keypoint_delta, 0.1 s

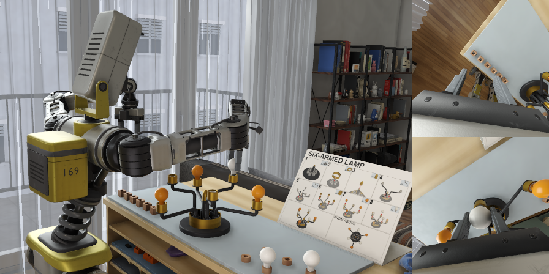R 113 396 1567, -2 100 -1, 40 -1 -92, 44. L -300 345 1786, 0 100 0, 93 0 -38, 60. Base. Camera 613, 1 18 98, 100 -3 0

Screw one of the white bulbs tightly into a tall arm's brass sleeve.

R499501500530500500473499499 L500500500 B500500500
